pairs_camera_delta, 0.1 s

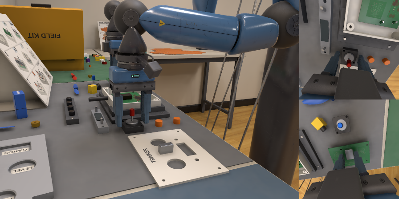R -134 -109 923, -3 95 30, -36 -29 89, 30. L -42 45 555, -2 95 30, 93 -9 35, 54. Base. Camera 238, 3 -95 -30

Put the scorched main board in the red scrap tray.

R: position x=+0 y=+0 z=+0 | L: position x=+0 y=-23 z=-7 | base forward=+0 left=+0 turn_left=+0.0
